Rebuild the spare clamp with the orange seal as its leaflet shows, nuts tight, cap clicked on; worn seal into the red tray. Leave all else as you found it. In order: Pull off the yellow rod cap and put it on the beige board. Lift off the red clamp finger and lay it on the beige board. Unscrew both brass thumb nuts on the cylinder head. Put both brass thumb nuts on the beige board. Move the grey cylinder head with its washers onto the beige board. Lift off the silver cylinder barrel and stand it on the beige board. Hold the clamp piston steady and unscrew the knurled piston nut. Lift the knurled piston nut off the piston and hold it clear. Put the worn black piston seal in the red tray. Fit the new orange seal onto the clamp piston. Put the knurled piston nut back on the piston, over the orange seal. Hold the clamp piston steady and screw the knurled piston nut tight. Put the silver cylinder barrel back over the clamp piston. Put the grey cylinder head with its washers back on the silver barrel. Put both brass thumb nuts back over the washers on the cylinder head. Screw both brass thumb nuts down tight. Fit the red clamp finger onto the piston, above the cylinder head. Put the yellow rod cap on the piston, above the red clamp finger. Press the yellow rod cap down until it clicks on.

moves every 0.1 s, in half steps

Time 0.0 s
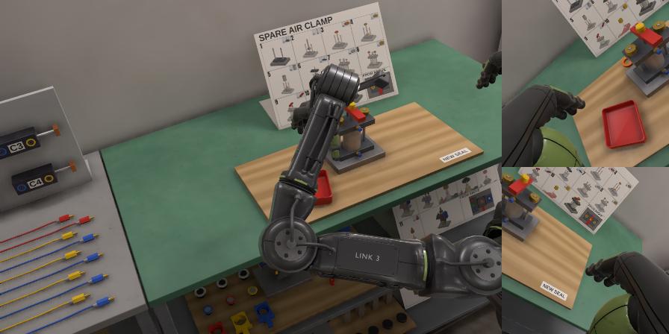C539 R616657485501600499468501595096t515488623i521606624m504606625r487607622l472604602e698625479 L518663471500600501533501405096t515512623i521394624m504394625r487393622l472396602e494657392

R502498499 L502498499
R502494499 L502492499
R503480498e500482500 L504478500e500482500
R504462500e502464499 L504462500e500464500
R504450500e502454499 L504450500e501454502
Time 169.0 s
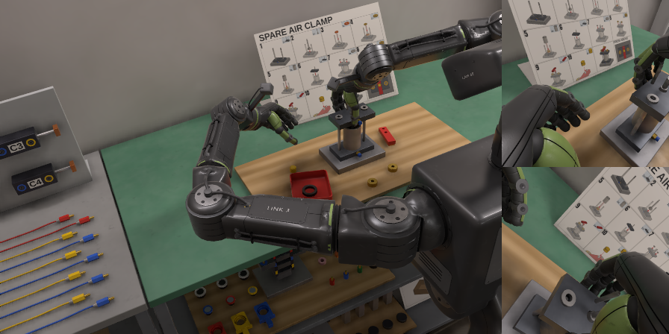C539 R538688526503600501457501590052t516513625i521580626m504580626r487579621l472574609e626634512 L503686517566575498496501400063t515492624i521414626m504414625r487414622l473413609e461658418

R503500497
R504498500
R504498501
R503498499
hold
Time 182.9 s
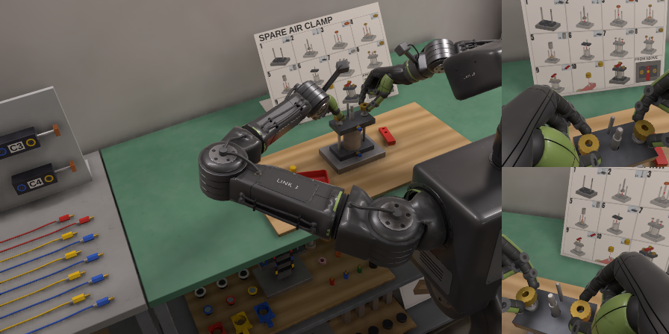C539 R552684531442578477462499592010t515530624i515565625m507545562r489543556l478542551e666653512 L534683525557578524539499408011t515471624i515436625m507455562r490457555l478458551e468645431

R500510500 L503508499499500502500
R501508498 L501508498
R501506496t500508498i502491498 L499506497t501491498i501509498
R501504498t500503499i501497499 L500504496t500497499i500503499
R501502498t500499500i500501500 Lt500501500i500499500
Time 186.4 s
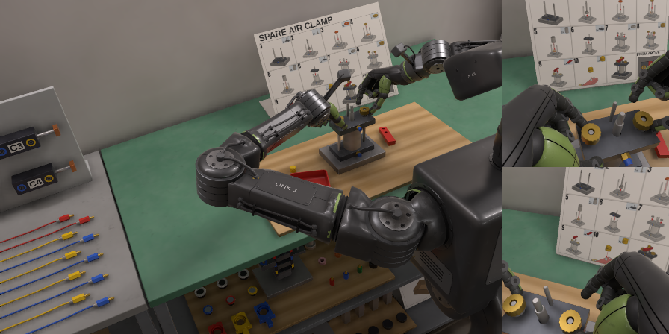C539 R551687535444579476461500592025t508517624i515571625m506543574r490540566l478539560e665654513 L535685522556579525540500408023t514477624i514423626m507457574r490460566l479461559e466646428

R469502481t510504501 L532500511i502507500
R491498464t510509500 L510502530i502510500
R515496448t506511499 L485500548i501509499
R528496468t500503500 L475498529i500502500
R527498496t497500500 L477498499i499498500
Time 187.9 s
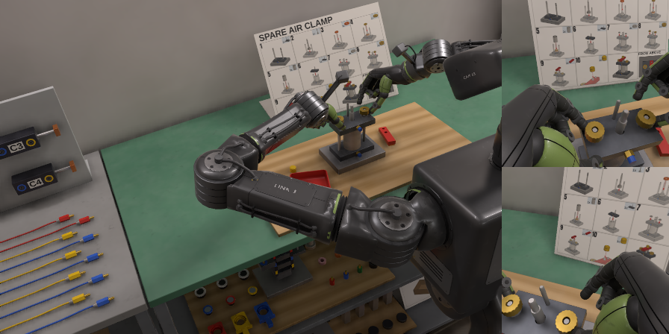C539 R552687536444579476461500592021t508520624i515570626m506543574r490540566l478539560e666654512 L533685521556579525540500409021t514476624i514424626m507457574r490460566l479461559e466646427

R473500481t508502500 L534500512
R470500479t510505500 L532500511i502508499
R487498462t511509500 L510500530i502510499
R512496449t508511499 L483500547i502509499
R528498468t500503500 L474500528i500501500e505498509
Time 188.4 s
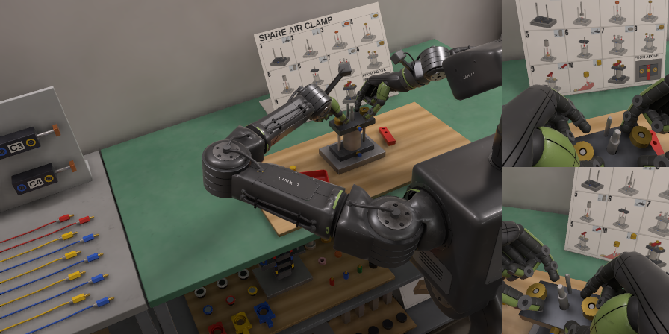C539 R550687528443579476461500592018t519525624i515572626m506543574r490540566l478539560e664654513 L535686529557578524539500408021t516480625i516432625m507457574r490460566l479461559e469647434

R528498494t497499500 L477498499i499498500
R528498505t496498500 L473498491t498496499
R530498501i499493498 L470498494t496493499
R533500498i500491498 L465498495t496491499
R531500498i500489498 L463498496t497488499
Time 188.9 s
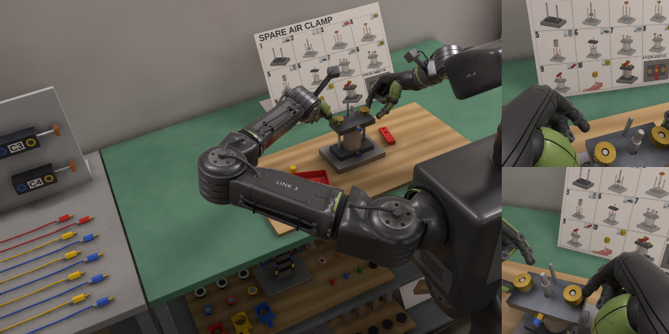C539 R558687529443579476461500592019t515523624i515571625m506543574r490540566l478539560e671655510 L528686527557578525539500408022t514480625i515430625m507457574r490460566l479461559e467647430

R519498497i500492499 L477498499t499488499
R507498499i500499500 Lt500497499
Ri500502501 L501498498t501502500
Ri500503501 Lt501504500
R498498506 Lt501503501
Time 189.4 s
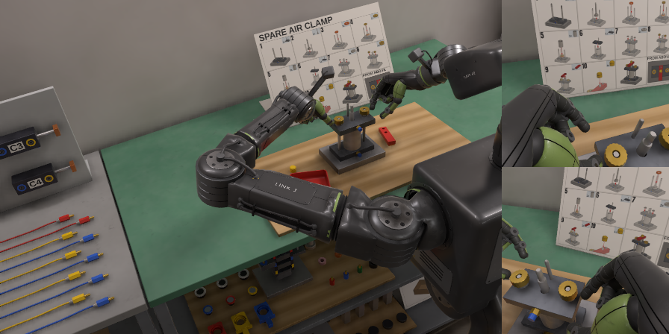C539 R560687529443579476461500592018t515523624i515570625m506543574r490540566l478539560e674655509 L526686528557578525539500408018t514476624i515430625m507457574r490460566l479461559e466647428

R481498537e474494511
R464498563e456494519
R465498540e459494516
R476500501e475498509
R482498480
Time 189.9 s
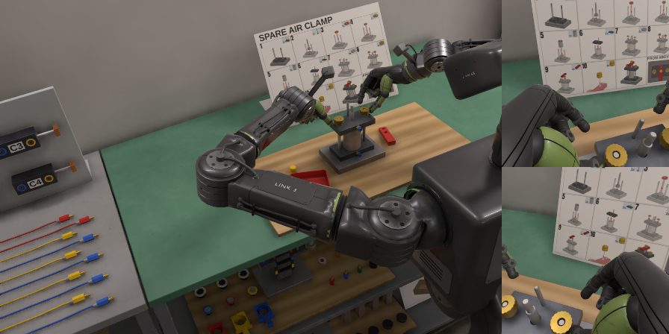C539 R553687538443579476461500592019t511522624i515570625m506543574r490540566l478539560e666654512 L526686528557578524539500408019t515477625i515430625m507457574r490460566l479461559e466647428

R479498477
R470500479t506500501
R466500478t509501501
R485500462t511506501
R510498448t509510500
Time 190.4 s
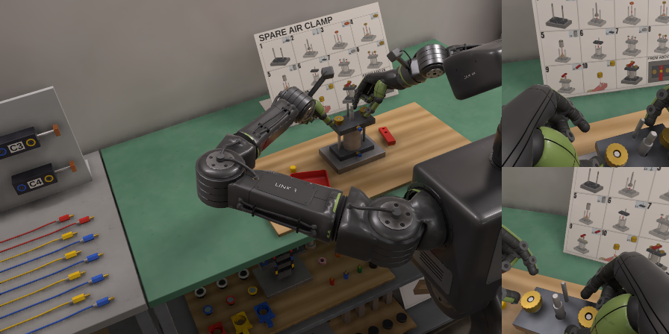C539 R549688530444579476461500592020t517522625i515570625m506543574r490540566l478539560e663654513 L525686528557578525540500408019t515477625i515430625m507457574r490460566l479461559e466647428

R529498466t501504500
R533496494t497500500
R532498506
R529500503
R529498497i500491499
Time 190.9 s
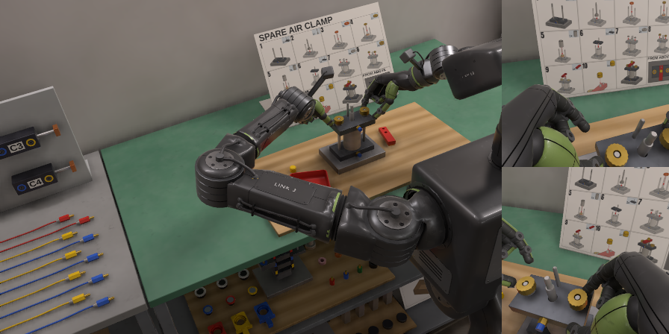C539 R556688529443579476461500592022t516523625i515576626m506543574r490540566l478539560e670655511 L526686528557578525539500408019t515477625i515430625m507457574r490460566l479461559e466647428

R526498500i500490498
R500498532i500492498e495494502
R474500565i500498500e466496514
R469500546i500502501e462498515
R478500502i500503501
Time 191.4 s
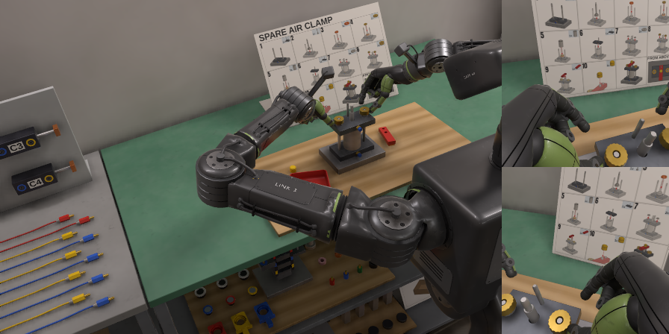C539 R553688538444579476461500592020t513521625i515570625m506543574r490540566l478539560e667654512 L526686528557578524539500408019t515477625i515430625m507457574r490460566l479461559e466647428

R482496480
R479498477
R470500479t506500500
R465500479t509501500
R484498464t511506500
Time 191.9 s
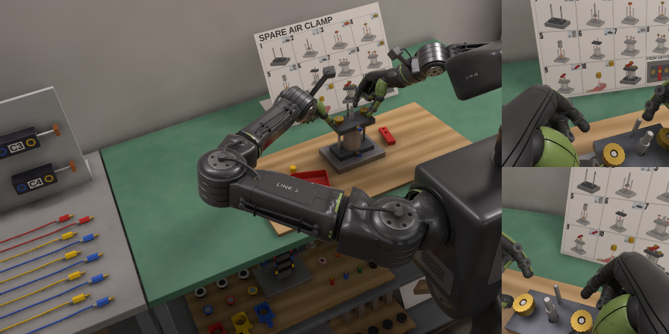C539 R548687533443579476461500592024t514518625i515571626m506543574r490540566l478539560e663654513 L526686527557578525539500408019t515477625i515430625m507457574r490460566l479461559e466647428

R512498449t508509499
R529498466t501503500
R531496493t497500500
R530498506e525496491
R531500504i500493499
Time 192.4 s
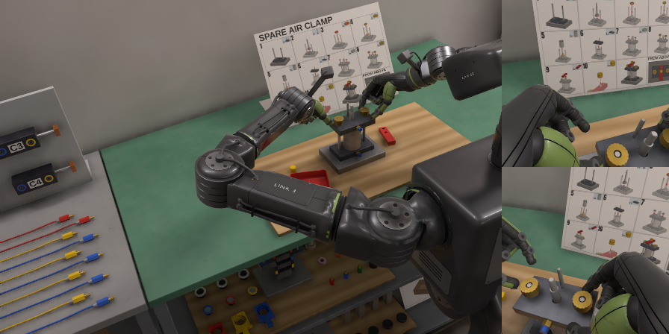C539 R554687529443579476461500592022t516523624i515577626m506543574r490540566l478539560e668654511 L526686528557578525539500408019t515477625i515430625m507457574r490460566l479461559e466647428

R531498498i500491499
R526498500i500490498 L506498491
R499498534i500492498 L521496459
R474500565i500497499 L535496434e493490475
R470500542i500502501 L532498459e497492490
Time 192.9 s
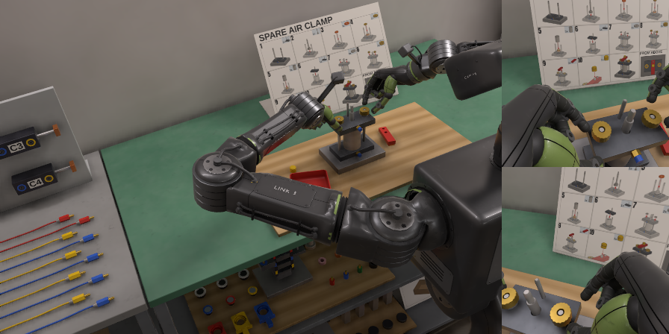C539 R555688538443579476461500592017t515523624i515568624m506543574r490540566l478539560e669654511 L531686519557578525540500408019t515477625i515430625m507457574r490460566l479461559e465646425

R477500504i500503501 L523498496
R483498484 L523500513
R480498481 L528500516
R471500480t507501501 L534500512
R468500478t510503501 L532500511i502507500
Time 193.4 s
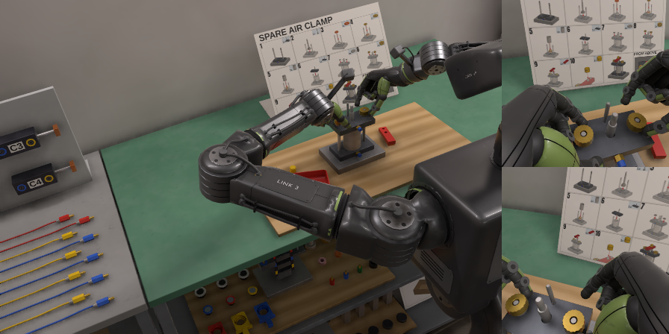C539 R550688535444579476461500592027t509515625i515571625m506543574r490540566l478539560e664654513 L537686523557579525540500408022t515477625i514423626m507457574r490460566l479461559e467646430

R485498462t512507500e493492501 L508500529500502500500i502509500
R510496448t509511499 L481500546i501508500
R527498466500502500500t501504499 L473498530i500501500
R530498495t497500500 L476496501
R528498505 L473498491i499498500
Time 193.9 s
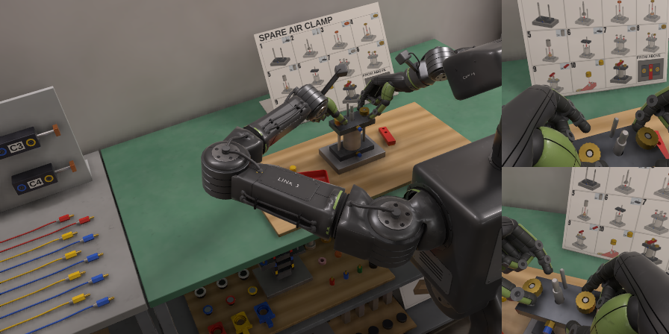C539 R553688529443579476461500592021t517524624i515577626m506543574r490540566l478539560e667653512 L533686528557579524539500408025t517483625i515431626m507457574r490460566l479461559e469647433

R530498501t497498500i499492499 L470498494t497493499
R531498498i500491499 L465496497t497491498e493496484
R531500498i500490499 L462496498t497488498i500499500
R520500499i501493499 L475498498t498487498
Ri500499500 Lt500495499
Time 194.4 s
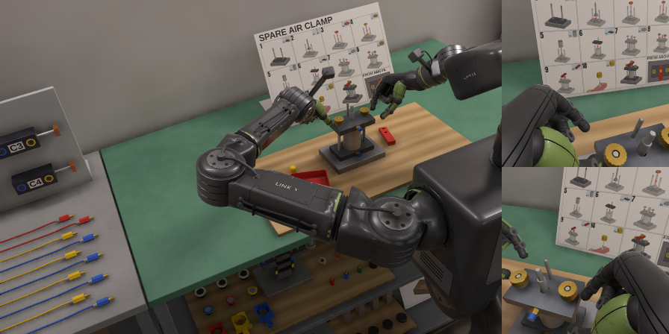C539 R560688529443579476461500592018t515523624i515568625m506543574r490540566l478539560e674654509 L526686528557579524539500408016t514473623i515429626m507457574r490460566l479461559e466647428

Ri500502500 L501498498t501502501
Lt501504501
Ri500502500
hold
R489498517 L512498477
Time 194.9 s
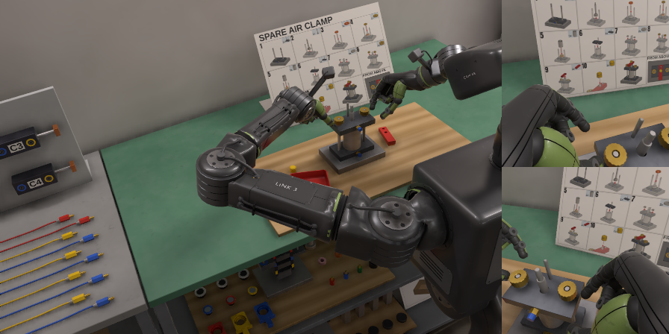C539 R560688530443579476461500592019t515523624i515571625m506543574r490540566l478539560e674654509 L526686527557579524539500408019t515476624i515429626m507457574r490460566l479461559e466647428

R469498554 L530496441
R463498554 L537496441
R472496517 L528496479
R480496490e483492506 L521498506
R482498480 L524498514
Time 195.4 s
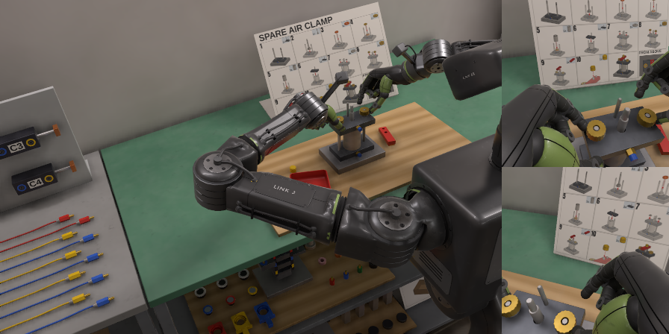C539 R553687537444579476462500592020t509522623i515571625m506543574r490540566l478539560e666654512 L532686520556579525540500408021t515477624i514426626m507457574r490460566l479461559e465647426

R476500479t506501501 L532498513i501502500e516490530
R468500483t509502501 L535498510i502506499
R478498474t511506501 L520500519i502510499
R501496451t510510500 L494502543i502511499
R521496454t504507499 L476500542i501505499
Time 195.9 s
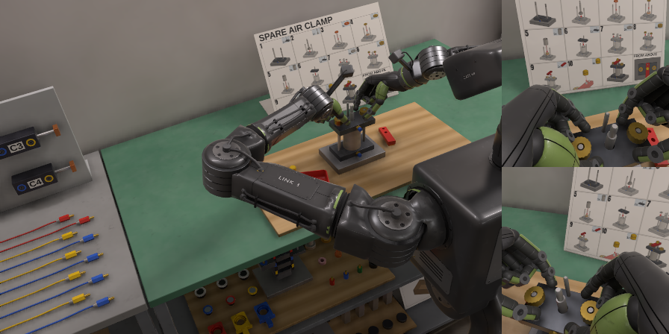C539 R550688528443579476461500592019t519523625i515571625m506543574r490540566l478539560e663653513 L536686528557579524539500408018t515477624i516432625m507457574r490460566l479461559e469646433

R528498483t498501499 L476498512i500499500
R530498501t496499500 L474498494
R529500503i500494499 L471498492t498495499i499497501
R529500499i499491499 L469496496t497492499
R528500494i500489499 L468496500t497489498
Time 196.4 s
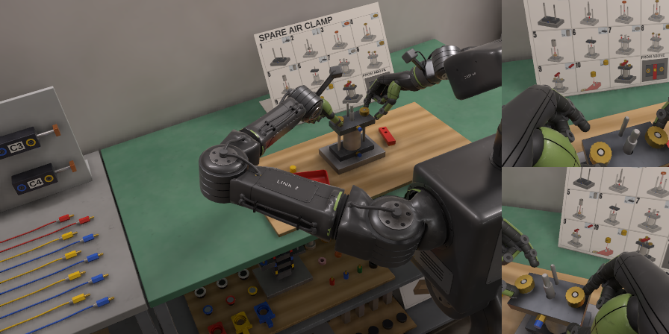C539 R557688529443579477462500592021t515523625i514574625m506543574r490540566l478539560e670654511 L530686528557579524539500408027t515485625i515429626m507457574r490460566l479461559e467647431

R511498515i501489499e510496496 L482498480t498487499
R484498556e477494510 L511498440t500488499e486494464
R470500559i500501500e464500515 L527496438t501498500
R475498520i500503501e470500511 L525496476t501503500
R482498491i500503501e483496506 L521500506
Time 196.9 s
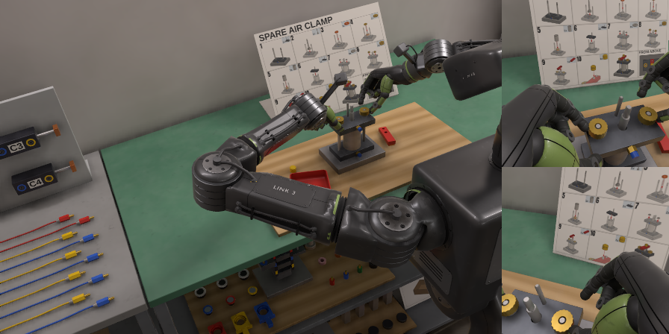C539 R553688537444579476461500592020t512522624i515569625m506543574r490540566l478539560e667653512 L532686519556579525540501408018t515475624i514428626m507457574r490460566l479461559e465646425

R481498482 L526498515t500503501
R475500481t505502500 L531500515t500502500
R468500483t508503500 L535500510t500501500i502506499
R479498472t510507500 L520500519i502509499
R500496452t510510500 L494502541i501510498
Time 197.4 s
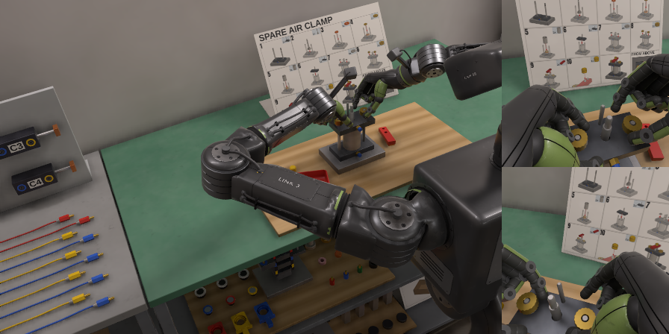C539 R549688532443579476461500592020t516522624i516570626m506543574r490540566l478539560e662653513 L537686525557579524539500408019t515477624i515430625m507457574r490460566l479461559e468646432

R521496454t504507500 L477500540500500500500i500504499
R529498482t499501500 L475498514i499499500
R530498501t496498500i499499499 L474496494
R529500503t497498500i499494499 L471496491t498494500i500498501e490496481
R529500499i499491498 L470496494t497492499
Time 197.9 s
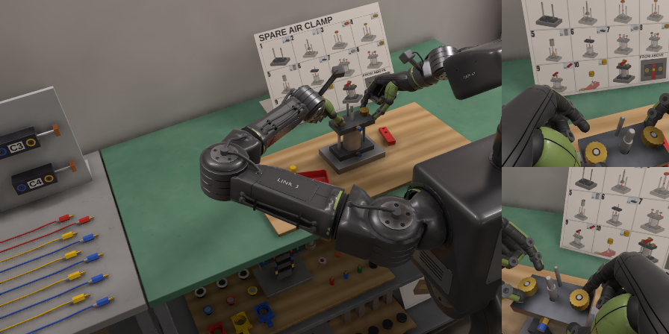C539 R555687529443579476462500592022t515523624i514578626m506543574r490540566l478539560e669654511 L531686528557579524539500408027t517485625i515429625m507457574r490460566l479461559e468646431

R527500496i500489498 L468498500t497489498
R513500516i501489498 L482498480t498487498
R484500556i501493499 L512496442t500488498
R470500559i500500501e459496516 L529498438t501498500
R475498520i500503501e472494510 L525498476t501503501
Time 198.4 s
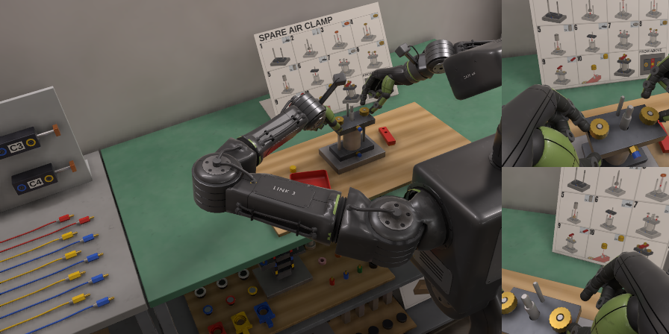C539 R554688538444579476461501592019t514522625i515568625m506543574r490540566l478539560e668654512 L531686519556579525540500408016t514473624i515428626m507457574r490460566l479461559e465647425

R483496489e483496506 L521496506t501504501
R482496480 L526496515
R475500481t505501500 L531498515t500502500
R468500483t509502500 L535500510i502507499
R477500471t511506500 L521500517i502509499e515494528
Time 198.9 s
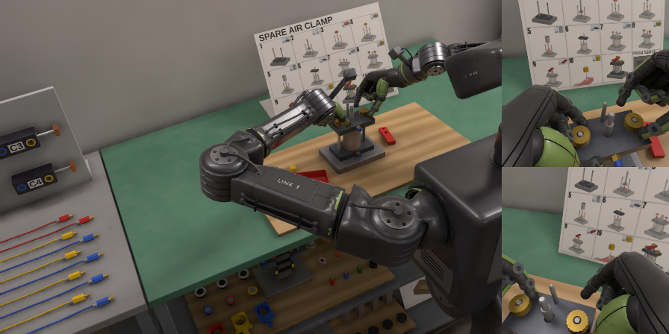C539 R549688534444579476461501592026t512516624i515570625m506543574r490540566l478539560e663653513 L538686523556579524539500408021t515477624i515426626m507457574r490460566l479461559e467646431

R499498450t511510500 L494500541i501510499e518494531
R521496454t504507500 L476500542i500504499e511498520
R528496483t498501500 L475500514i500499500
R529498503t496498500 L475498492
R531498504i499494499 L471496491t497495500
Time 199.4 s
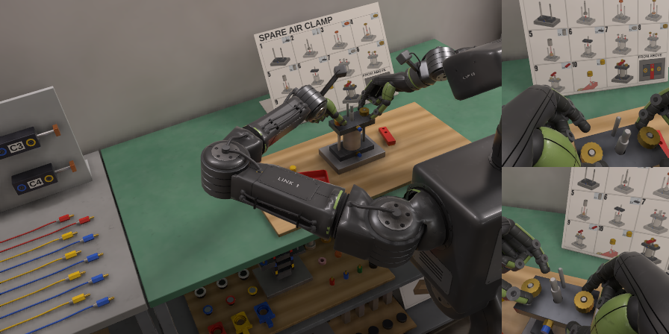C539 R554688529443579476461500592022t516524624i515578626m506543574r490540566l478539560e667653512 L532686528557579524539500408026t518484625i516430625m507457574r490460566l479461559e468646432

R532498500i499491499 L467496495t496492499i499499500
R533500498i500489499 L464498498t496489499
R525500497i501490499 L468498498t497487498
R512500498i501497500 Lt500490498
Ri500502500 Lt501499500
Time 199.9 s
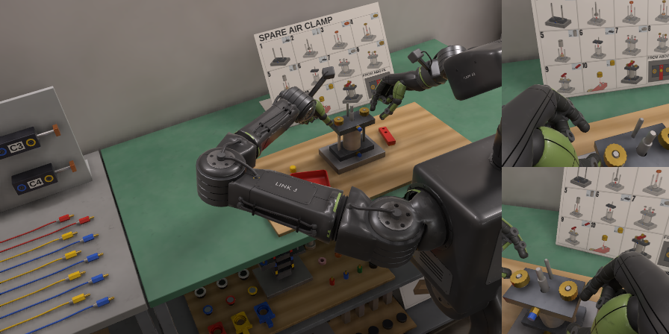C539 R560688529443579476461500592018t515523624i515568625m506543574r490540566l478539560e674654509 L526686528557579524539500408014t513473623i515430625m507457574r490460566l479461559e466647429

R503498499 L501498498t501503501
Lt501504501
Ri500501500 Lt501503500
R496498505 Lt501502500
R479498537e471494512
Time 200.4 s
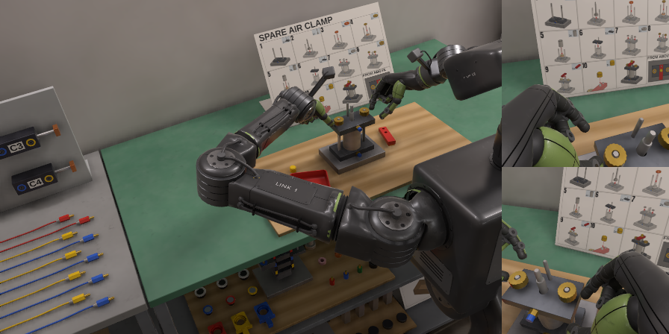C539 R559688530443579476461500592019t515523624i515570625m506543574r490540566l478539560e673654509 L526686528557579524539500408019t515477624i515430625m507457574r490460566l479461559e466647428

R464498563e456494519
R465498540e459496516
R477498499
R482496480
R479496478
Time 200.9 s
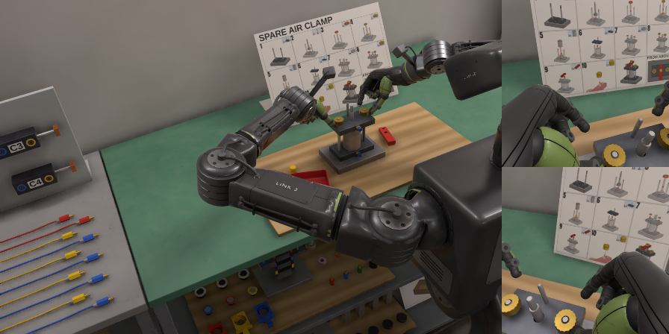C539 R553688536443579476462500592020t509522624i515570625m506543574r490540566l478539560e666653512 L526686528556579524539500408019t515477624i515430625m507457574r490460566l479461559e466647429

R471498482t506501500
R467500480t508502501
R485498462t510506500
R510496448t508509500
R529496466t501503500
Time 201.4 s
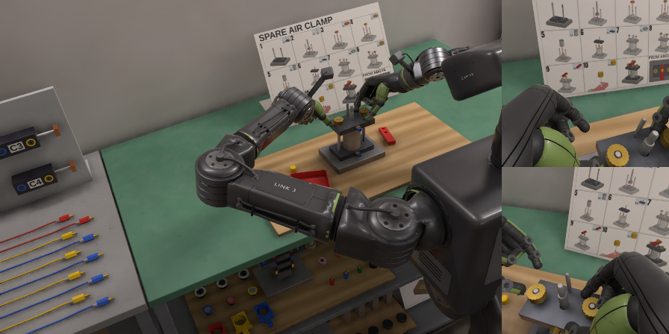C539 R550688528443579476461500592019t519524624i515572625m506543574r490540566l478539560e664653513 L525687528557579524539500408019t515477624i515430625m507457574r490460566l479461559e466647428

R533496494t498500500
R530500506t497499500e525496491
R531500504i499493499
R531498498i499490499 L503498497
R526498500i500489499 L506498490
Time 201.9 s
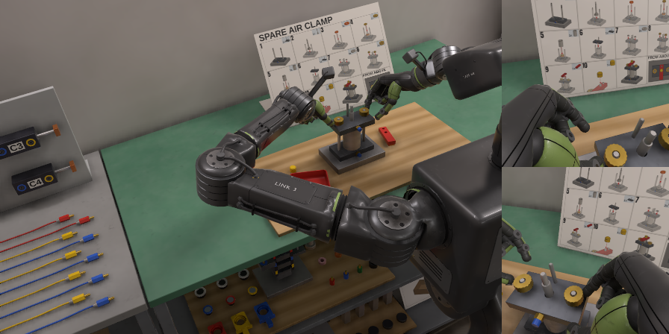C539 R558688529443579476462500592019t516523624i514572625m506543574r490540566l478539560e671653510 L526686527557579524539500408019t515477624i515430625m507457574r490460566l479461559e466647428

R499498534i500491499 L521498459
R474500565i500498500 L535496434
R469500544i500502500 L532498459e497492490
R478498502i500503500 L523498496
R483496482 L523498513
